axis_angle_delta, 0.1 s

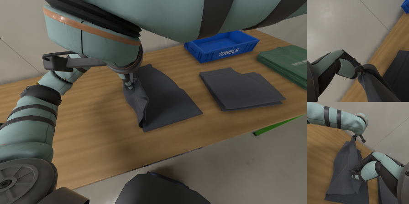R 401 173 234, -3 12 -99, 96 29 1, 1, tips 10 29 105, 18 42 105, 1 45 106. L 687 378 155, 32 18 -93, -88 -30 -36, 0, tips 13 -30 105, 17 -41 105, 4 -39 105. Base. Head 18 38. Camera 218 29 431, 55 24 -80, 30 -95 -8

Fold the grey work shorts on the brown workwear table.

right position: 1.2 -2.3 -0.3; rotation: 0.89 0.43 -0.14 3.8; gripper: 0.0; thumb: 0.6 3.2 -1.6; index: -0.3 -2.1 -1.2; middle: 0.3 -1.2 -0.7
left position: 1.0 -1.5 -0.3; rotation: 0.85 0.39 0.36 2.7; thumb: 0.3 -3.2 -1.6; index: -0.1 1.8 -0.9; middle: 0.0 0.8 -0.5
base: 0.0 0.0 0.0
